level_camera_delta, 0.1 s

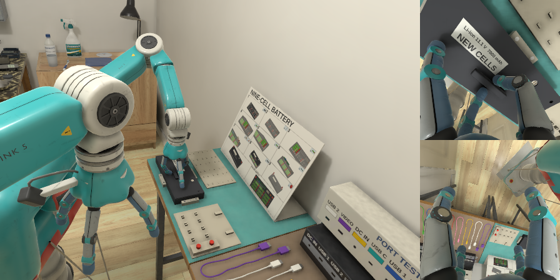R -120 370 314, 0 100 0, 6 0 100, 126, tips 0 -73 123, 72 0 123, 0 72 123, -72 0 123. L -55 659 821, -1 100 0, 92 1 40, 17, tips 0 15 122, 84 0 117, 0 -15 122, -85 0 117. Base. Camera 699, 6 53 85, 99 -11 0

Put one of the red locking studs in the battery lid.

R500500500 L499495499500500500503t500501500i509500494m500498500r492500494 B500500500
